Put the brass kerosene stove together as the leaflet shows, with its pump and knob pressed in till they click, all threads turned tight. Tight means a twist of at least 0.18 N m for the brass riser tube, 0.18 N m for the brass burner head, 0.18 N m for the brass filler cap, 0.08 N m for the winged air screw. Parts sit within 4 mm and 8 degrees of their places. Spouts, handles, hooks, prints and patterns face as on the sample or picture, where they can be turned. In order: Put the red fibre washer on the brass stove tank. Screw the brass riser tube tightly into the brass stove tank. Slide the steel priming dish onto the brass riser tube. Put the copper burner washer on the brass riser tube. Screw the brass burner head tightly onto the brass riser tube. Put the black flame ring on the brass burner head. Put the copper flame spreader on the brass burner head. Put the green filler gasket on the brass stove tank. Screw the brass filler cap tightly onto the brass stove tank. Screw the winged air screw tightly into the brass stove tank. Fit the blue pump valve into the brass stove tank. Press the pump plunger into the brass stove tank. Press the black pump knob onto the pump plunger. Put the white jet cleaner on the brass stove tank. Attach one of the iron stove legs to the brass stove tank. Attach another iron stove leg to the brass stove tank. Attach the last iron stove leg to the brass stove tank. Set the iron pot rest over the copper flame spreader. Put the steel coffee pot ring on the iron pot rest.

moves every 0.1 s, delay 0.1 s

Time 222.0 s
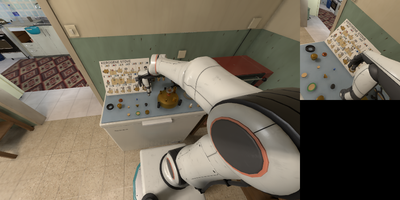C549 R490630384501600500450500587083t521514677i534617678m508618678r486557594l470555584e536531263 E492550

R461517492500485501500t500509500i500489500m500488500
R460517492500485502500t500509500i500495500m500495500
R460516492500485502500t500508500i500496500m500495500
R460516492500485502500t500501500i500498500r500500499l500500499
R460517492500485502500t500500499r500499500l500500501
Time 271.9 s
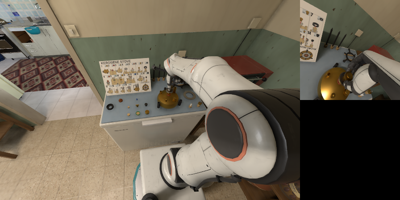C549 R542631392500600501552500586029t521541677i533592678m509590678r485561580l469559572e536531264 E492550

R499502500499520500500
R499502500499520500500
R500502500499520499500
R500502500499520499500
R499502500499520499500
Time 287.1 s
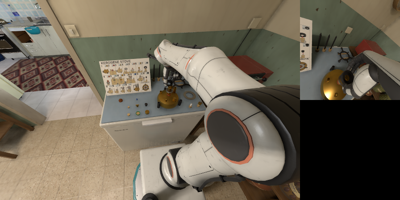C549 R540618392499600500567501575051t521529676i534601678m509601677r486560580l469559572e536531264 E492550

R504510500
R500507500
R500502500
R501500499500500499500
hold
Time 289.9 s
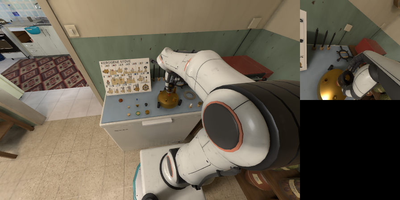C549 R542626393500600500567500574067t521522677i534610678m509610678r486559583l469558575e536531266 E492550

Rm500502500l501498507
Rr500500505l501499505
Rr500500503l500501504
Rr500500503l501500503
R500498499
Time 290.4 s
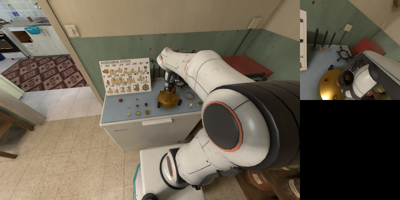C549 R542626393500600500567500574069t521521677i533611678m509612678r486558592l470556584e536531266 E492550

R500491499
R499483499
R487481500
R472485500
R459494500
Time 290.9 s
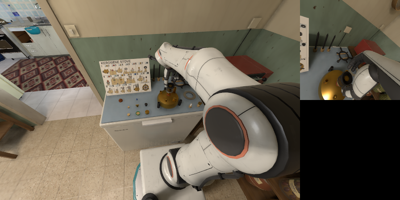C549 R536618393500600501568499574069t521521677i533611678m509612678r486558593l470556584e536531265 E492550

R452503499
R449511500
R450516500
R452519500
R452520500
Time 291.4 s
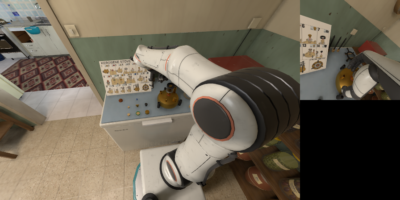C549 R509624393501600501568499574069t521521677i533611678m509612678r486558593l470556584e532531274 E492550

R452521500
R452521500
R452521500
R452520500
R452520500
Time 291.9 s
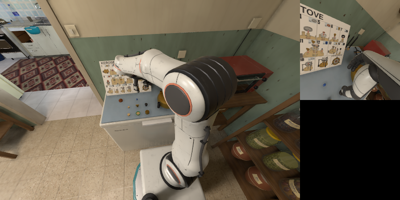C549 R483636394501600501568499574069t521521677i533611678m509612678r486558593l470556584e521535287 E492550

R452520500
R452520500
R452520500
R453519499500499501500
R454519500
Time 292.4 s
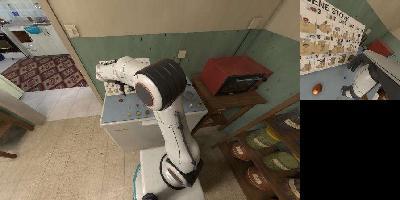C550 R456647394501600500567499574069t521521677i533611678m509612678r486558593l470556584e504543298 E492550

R458518500
R462516500
R472515500
R483516500
R493515499
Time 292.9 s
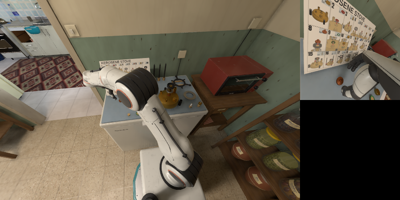C550 R438657394501600500567499574069t521521677i533611678m509612678r486558593l470556584e492553304 E492550

R499510499
R501505500
hold
hold
hold
R501504499t500505500i500496500m500496500
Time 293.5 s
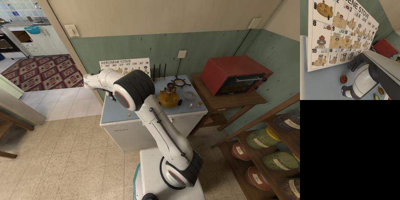C550 R437661394500600500567500574069t521521677i533611678m509612678r486558593l470556584e491554305 E492550

R500509499i500495500m500495500
R500512500t500505500m500495500
R501512500t500504500i500495500m500495500
R501510499t500504500i500495500m500495500
R501506499t500504500m500495500
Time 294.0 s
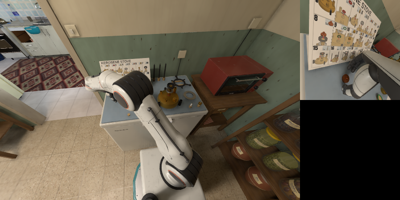C550 R437666395500600500567500574057t521527677i533605678m509605678r486558593l470556584e489556306 E492550

Rt500504500i500495500m500495500
Rt500504500i500495500m500495500
Rt500504500m500495500
Rt500505500i500495500m500495500
Rt500505500i500496500m500495500
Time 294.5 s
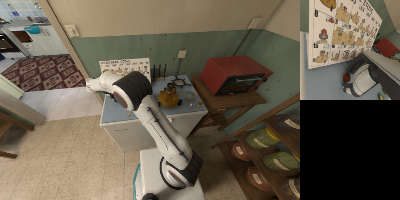C550 R437668395500600500567500574043t522533677i533598678m509597678r486558593l470556584e489556306 E492550

Rt500505500i500495500m500495500
Rt500505500i500495500m500495500
Rt500505500i500495500m500495500
Rt500505500i500495500m500495500
Rt500505500i500495500m500495500
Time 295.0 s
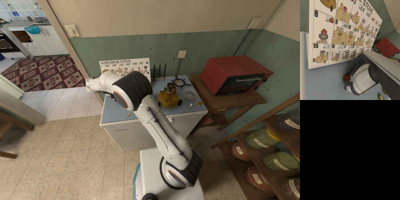C550 R437668395500600500567500574028t522541677i533590678m509590678r486558593l470556584e489556306 E492550

Rt499505500i500495500m500495500
Rt499505500i500495500m500495500
Rt500505500i500495500m500495500
Rt500505500i500495500m500495500
Rt500506500i500495500m500495500
